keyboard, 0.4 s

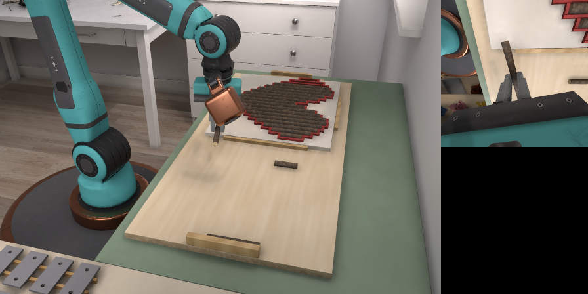R -20 525 952, -3 100 -3, 100 3 -8, 12. Camera 603, -1 52 85, 100 2 0

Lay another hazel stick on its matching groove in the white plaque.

> d58 w73 k1 q16 j2 x12
